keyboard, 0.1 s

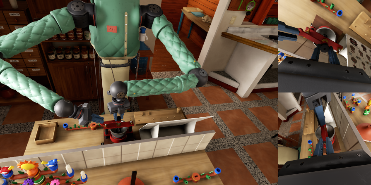R -152 721 582, 80 57 17, 21 0 -98, 11. L -57 716 604, 0 100 0, 88 0 47, 27. Base. Camera 975, 6 65 76, 100 -9 0

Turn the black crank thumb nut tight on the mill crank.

R> x1 L> e11 x10
